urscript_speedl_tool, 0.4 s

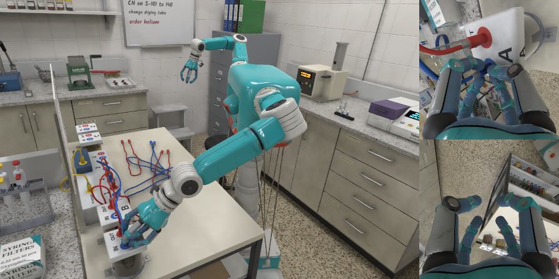R -122 404 1641, -29 96 -3, 9 0 -100, 34, tips 0 -24 124, 24 0 123, 0 24 123, -24 0 123. L -179 532 499, -65 74 -20, 33 50 80, 10, tips 0 6 120, 18 0 122, 0 -18 122, -9 0 123. Base. Camera 649, 2 44 90, 100 -4 0

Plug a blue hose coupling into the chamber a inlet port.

speedl(in_tool([0.000, 0.000, 0.000, 0.00, 0.00, 0.00]), a=5) # right
rq_move(186) # right
set_thumb([0.000, 0.000, 0.000]) # right
set_index([0.000, 0.000, 0.000]) # right
set_middle([0.000, 0.000, 0.000]) # right
set_ring([0.000, 0.000, 0.000]) # right
speedl(in_tool([0.000, -0.001, 0.000, 0.00, 0.00, 0.00]), a=5) # left
rq_move(173) # left
set_thumb([0.000, 0.038, 0.006]) # left
set_index([0.024, 0.000, 0.003]) # left
set_middle([0.000, -0.026, 0.003]) # left
set_ring([-0.034, 0.000, 0.002]) # left
set_base([0.000, 0.000, 0.000])
